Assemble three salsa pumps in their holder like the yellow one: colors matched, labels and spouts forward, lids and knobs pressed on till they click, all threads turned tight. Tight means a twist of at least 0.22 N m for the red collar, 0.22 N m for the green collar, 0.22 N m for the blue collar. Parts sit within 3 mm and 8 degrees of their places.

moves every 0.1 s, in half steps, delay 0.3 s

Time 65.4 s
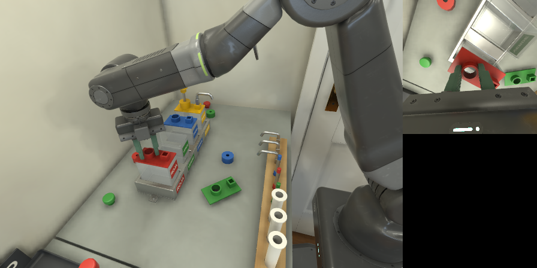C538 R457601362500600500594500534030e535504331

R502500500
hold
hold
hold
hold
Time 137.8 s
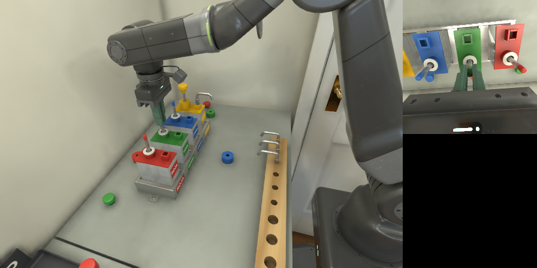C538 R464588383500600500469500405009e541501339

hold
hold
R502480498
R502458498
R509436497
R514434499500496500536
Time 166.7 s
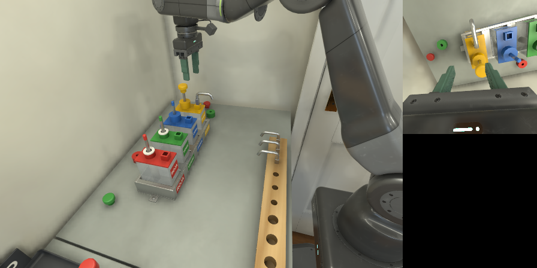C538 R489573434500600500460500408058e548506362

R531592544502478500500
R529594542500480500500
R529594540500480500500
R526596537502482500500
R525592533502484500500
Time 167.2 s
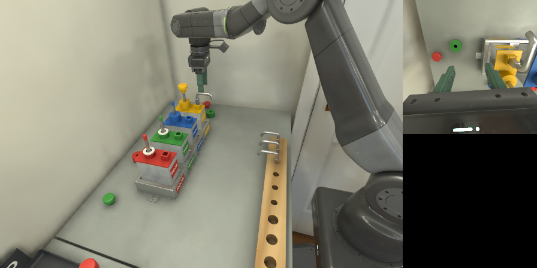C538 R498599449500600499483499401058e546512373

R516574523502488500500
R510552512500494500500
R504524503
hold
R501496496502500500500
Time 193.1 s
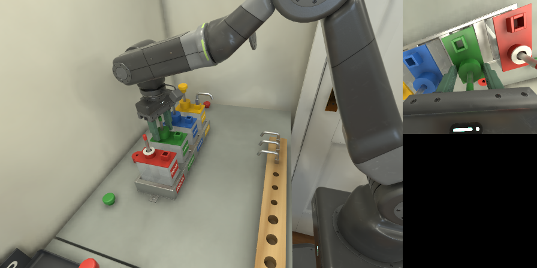C538 R464599384500600499447500415051e537504341

R500456500
R492440501
R481440503500500502507
R462470507
R447508511502502500500
R435544513
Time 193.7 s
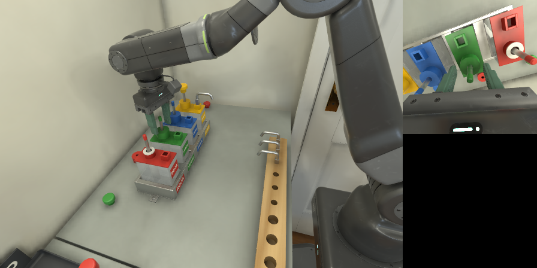C538 R462588384500600499447499415051e539503340

R433562512
R437574511
R443578510500502502500
R450582509
R458578509
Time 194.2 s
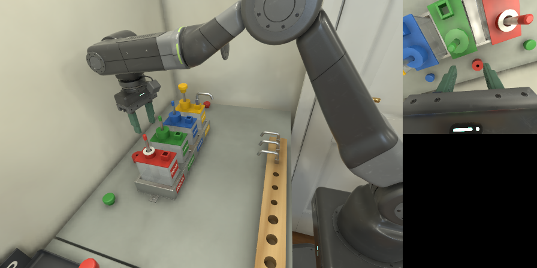C538 R447597387500600500447500415058e524516344

R473564505
R487544504
R496522501
R500506500
hold
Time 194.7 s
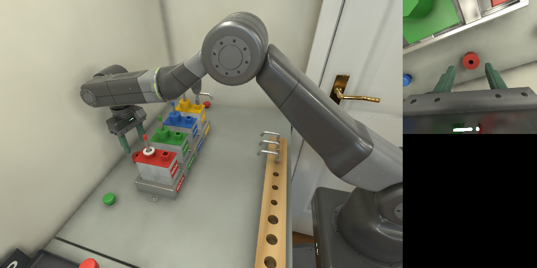C538 R435618390500600500446500416058e513530347

hold
R502512498502498500500
R502526498
R502536498500496498500
R502538498
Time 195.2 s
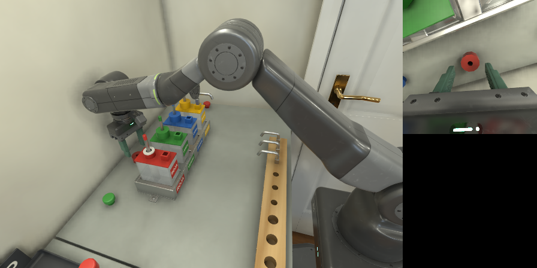C538 R435620390499600500446500416058e512530347

R500532498
R502520498
R502510498
R502502500
hold
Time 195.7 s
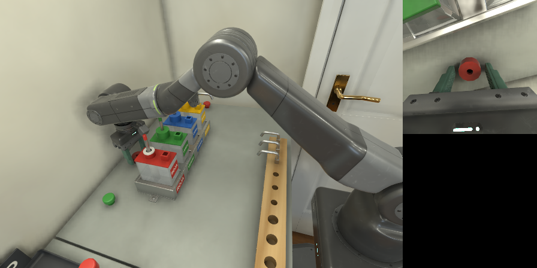C538 R435629389500600500448501415058e510534348

hold
R502498498500500502467
hold
hold
hold
hold
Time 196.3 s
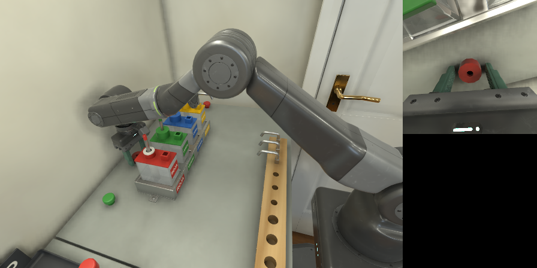C538 R435629389499600500448500415058e510534348

hold
R502496500
R502478500
R502454498
R505428495500498500500
R508410491500496500500
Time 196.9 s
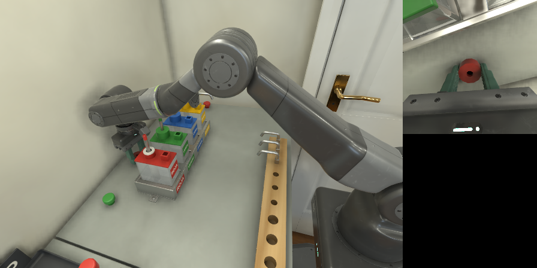C538 R435628390500600500448500415040e510533348

R515402482500490500500
R526406470500484498500
R534412459500480498500
R537416454500478500500
R541418453500476500500
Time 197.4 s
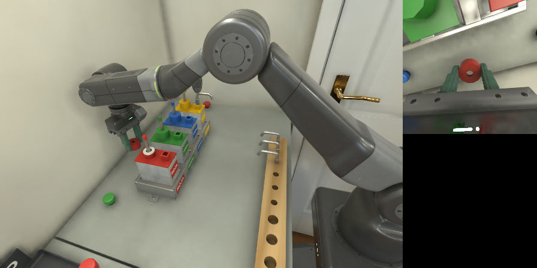C538 R437608387499600500452500412040e518522344

R543418451500474500500
R544420449500474500500
R544424447500474500500
R544440447500474498500
R544460449500474498500
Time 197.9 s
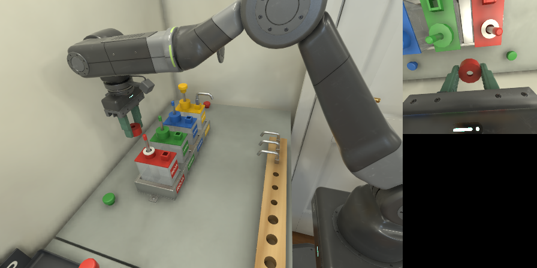C538 R448584373499600501475501403040e532507336

R531490463498480500500
R518514481498490500500
R507518493500496500500
hold
hold
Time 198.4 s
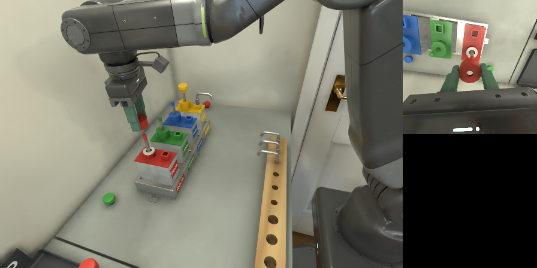C538 R457576362499600500494500400040e542499330

hold
R502518500
R500536500
R502540500
R502534500500500500500
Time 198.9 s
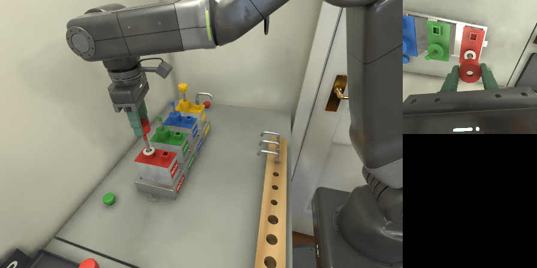C538 R457579362499600501495501400040e542499330

R502534500
R502536500
R502534500500506500500
R504530499500514500500
R502520498500526500500
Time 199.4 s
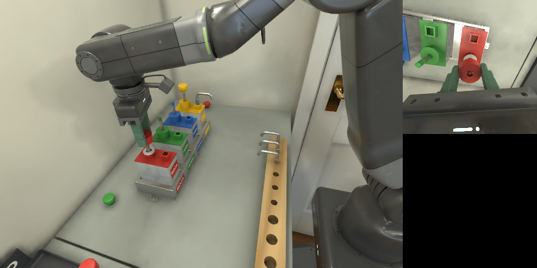C538 R457589362500600501495501400040e539501330

R502512498500534500500
R502510500500536500500
R502508500500534500500
R502506500500528500500
R502504500500520500500
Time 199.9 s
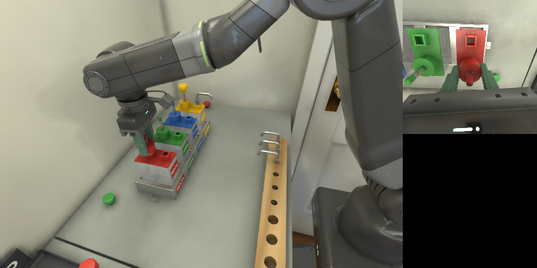C538 R457595362500600501471501404040e538502331

R502502500500512500500
hold
hold
R502504498500514502500
R502508498500534502500
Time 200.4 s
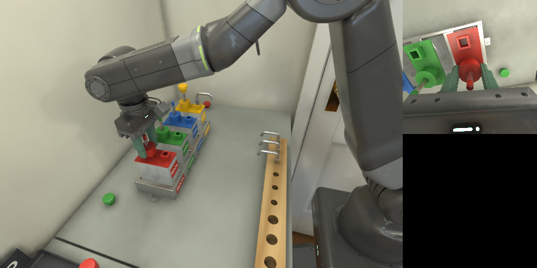C538 R457597362501600501456501410040e537503331

R502506500500566500500
R502504500500594500500
R502504500500608500500
R502502500500612500500
R502502500500612500500
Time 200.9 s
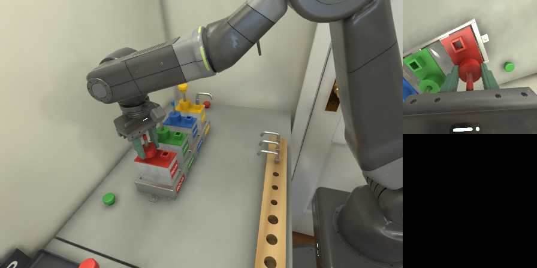C538 R457597362500600500427500431040e537503331

R502502500500612500500
R502502500500612500500
R502502500500612500500
R502502500500612500500
R504502501502610500500
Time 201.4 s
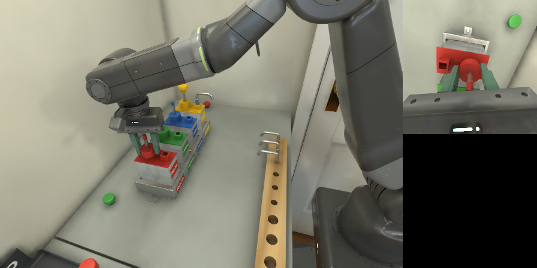C538 R457598362500600500403500526040e537503331

R504500501502610500500
R504500501500604500510
R504500501500566500509
R504500501502526500500
hold
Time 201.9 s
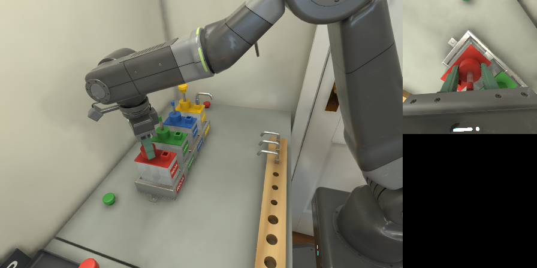C538 R457598362500600500471500596040e537503331

hold
hold
hold
hold
R502498500500454500500
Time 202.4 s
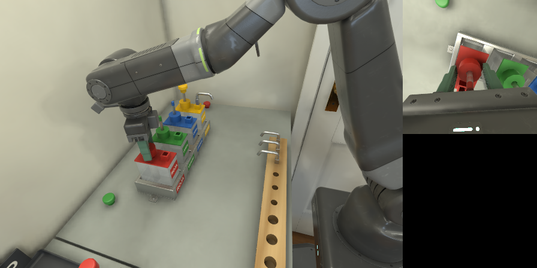C538 R457598362500600501491499600049e537503331

R502498500500408500500
R502498500500390500500
R502498498498390500500
R502500498498388500500
R502500500500388500500
R502498500500390500500
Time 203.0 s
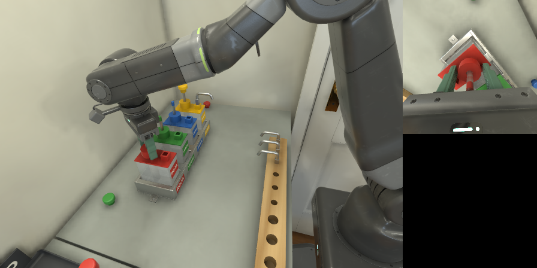C538 R457598362500600500420500560049e537503331

R502498500500390500500
R502498500500388500500
R502498500500388498500
R502498498500390498500
R500500498500390500500
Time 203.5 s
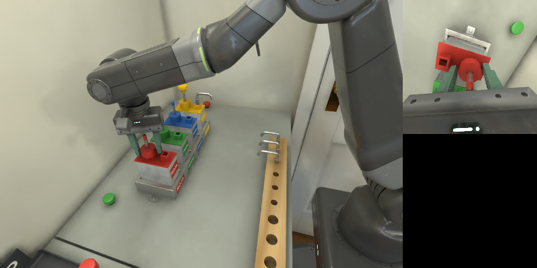C538 R457598362500600500408500462049e537503331

R502500500500388500500
R502498500500388500500
R502498500498390500500
R502498498498390500500
R502500500500388500500
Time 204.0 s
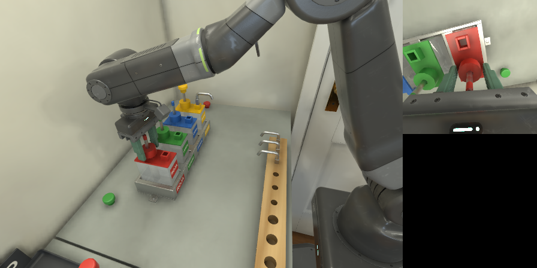C538 R457598362500600501475501403049e537503331

R502498500500388500500
R502498500500390500500
R502498498500390500500
R502498498500388500500
R502498500500388500500
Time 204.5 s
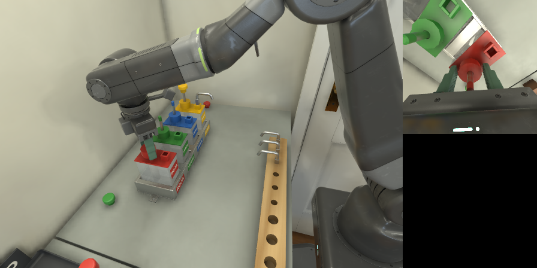C538 R457598362500600500570500428049e537503331

R502498500500390500500
R502500500500390500500
R502498498500390500500
R502498498500388500500
R502498500500388500500
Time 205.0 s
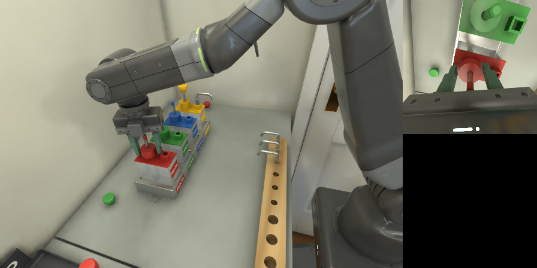C538 R457598362501600500597499523049e536503331

R502500500500396500500
R502498500500436500500
R502498500500476500500
hold
R502500500500500500476
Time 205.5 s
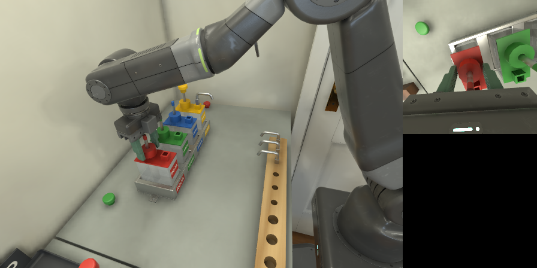C538 R457598362501600501544499590049e537503331

hold
R502498498
hold
hold
hold
hold
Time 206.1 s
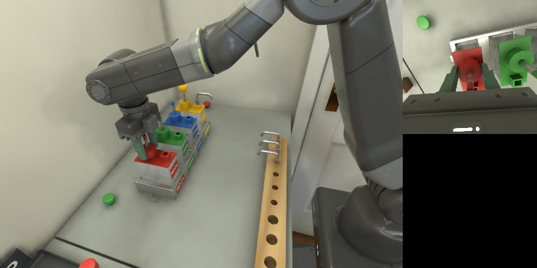C538 R457598362501600501542499591040e536503331

hold
R502498500500546500500
R502498500500592502500
R502498500500610502500
R502498500500610500500
R502498500500612500500
R502498500502612500500
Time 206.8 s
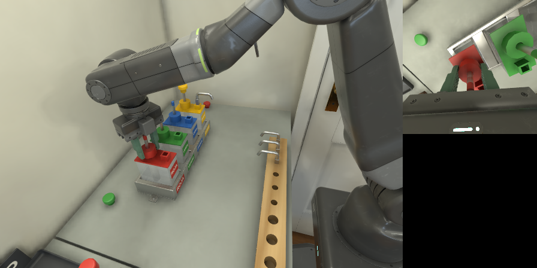C538 R457598362501600500587499549040e537503331

R502498500502610500500
R502498500502610500500
R502498500502612500500
R502498500502612500500
R502498500502612500500
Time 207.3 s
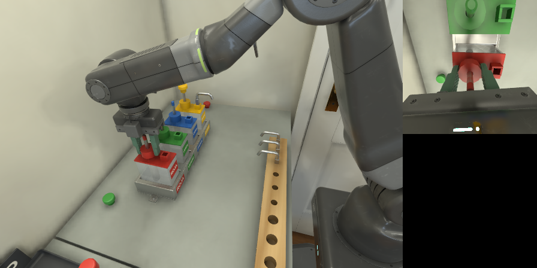C538 R457598362501600500591499460040e536503331

R504498501502610500500
R504498501502610500500
R502498502502612500500
R502498502502612500500
R502498500502612500500
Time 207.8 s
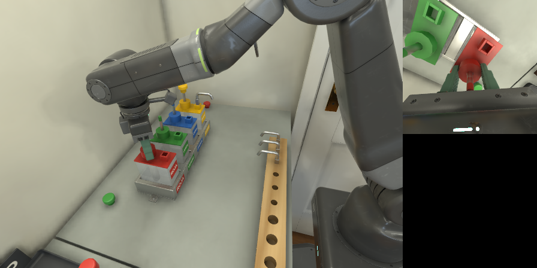C538 R457598362500600500513500401040e537503331

R504498501502612500500
R504498501502610498500
R504498501500610498500
R502498500502612498500
R504498501502612498500
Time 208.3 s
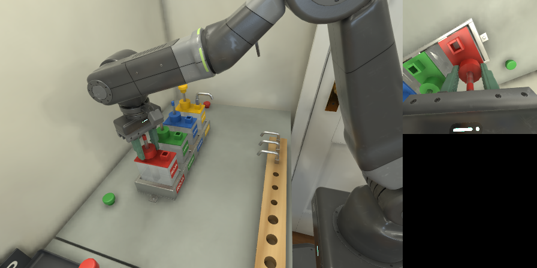C538 R457598362500600500421500438040e537503331

R504498501500610500500
R504498501500610500500
R504498501500612498500
R502498500500612498500
R504498499500612500500
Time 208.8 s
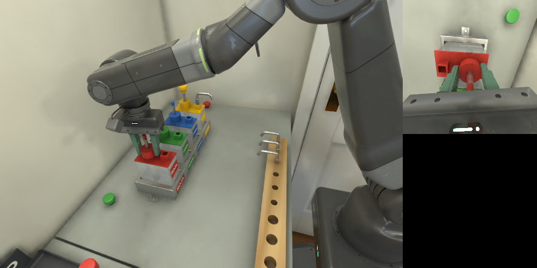C538 R457599362499600500406499535040e537503331

R504498499500612500500
R502498498500604500510
R502498500500564498509
R502498500500524498500
hold
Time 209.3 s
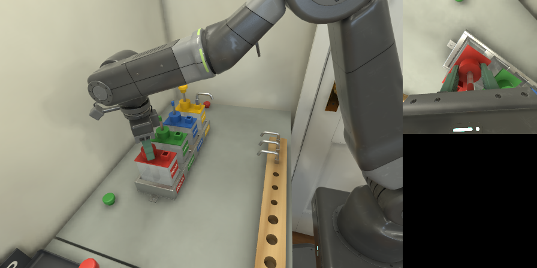C538 R457599362500600501481499598040e537503331

hold
hold
hold
hold
R502498498500454500500
R502498498500408500500
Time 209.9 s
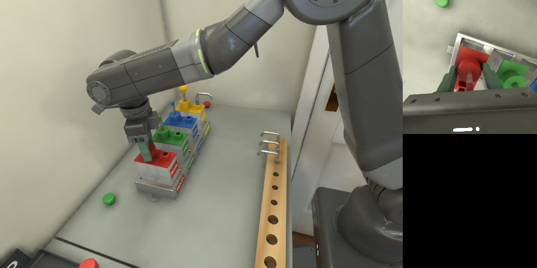C538 R457599362501600501491499600049e536503331

R502498500500390500500
R502498500498390500500
R502500500498390500500
R502500500500388500500
R502498498500388500500
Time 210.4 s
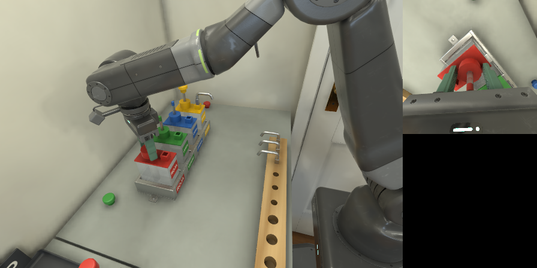C538 R457599362501600500420500560049e536503331

R502498498500390500500
R502498500500390500500
R502498500500388500500
R502498500500388498500
R502498498500390498500
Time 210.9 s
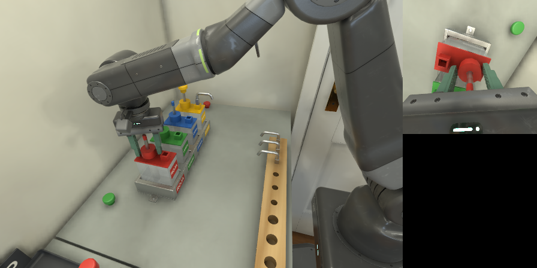C538 R457599362500600501404500472049e537503331

R502500498498390500500
R502498500498388500500
R502498500500388500500
R502498500500390500500
R502498498500390500500
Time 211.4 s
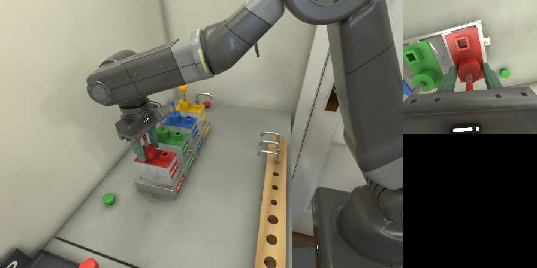C538 R457599362500600500485500401049e536503331

R502498500500388500500
R502500500500388500500
R502500500500390500500
R502498500500390500500
R502498498500388500500
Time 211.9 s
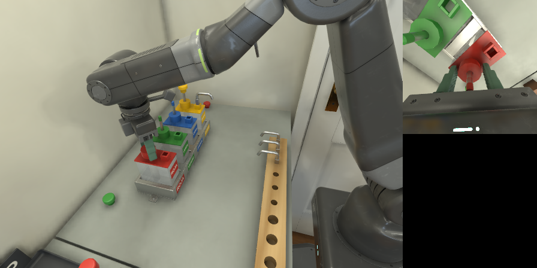C538 R457599362500600500570500429049e536503331

R502498498500388500500
R502498500500390500500
R502498500500390500500
R502498500500390500500
R502498500500388500500
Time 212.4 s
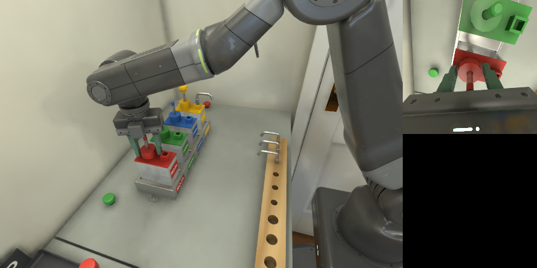C538 R457599362500600500597499523049e536503331

R502498500500396500500
R502500498500434500500
hold
R502498500
R502498500500500500476
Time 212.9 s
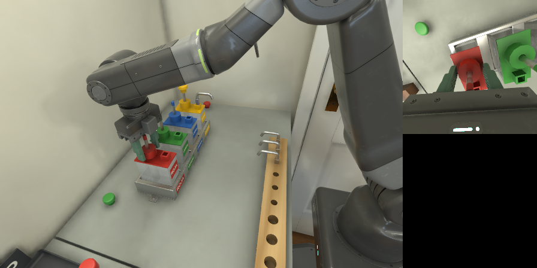C538 R457599362500600501542499591049e536503331

hold
hold
hold
hold
hold
hold
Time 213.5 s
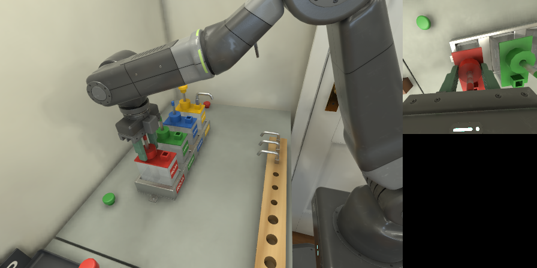C538 R457599362501600501542499591041e536503331

hold
R502498500500542500500
R502498500500586500500
R502498500500602500500
R502498500500602500500
R502498500502602500500
R502498500502604500500
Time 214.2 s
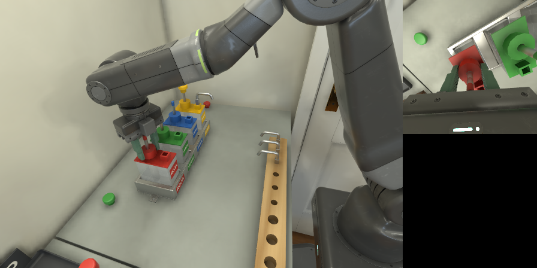C538 R457599362501600500580499560041e536503331

R502498500502604500500
R504498501502602500500
R504498501502602500500
R502498500502604500500
R502500500502604500500
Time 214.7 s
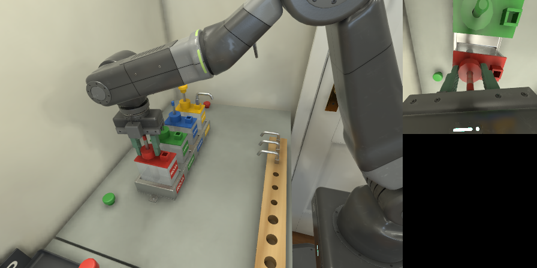C538 R457599362501600500592499461041e536503331

R502500500502602500500
R502500500502602500500
R504500501502602500500
R504500503502604500500
R504500503502604500500
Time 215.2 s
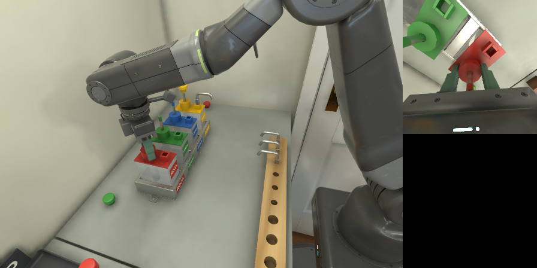C538 R457599362501600500522500402041e536503331

R502500500502602500500
R502500500502602500500
R504500501502604498500
R504498503502600498500
R504498501502584498500
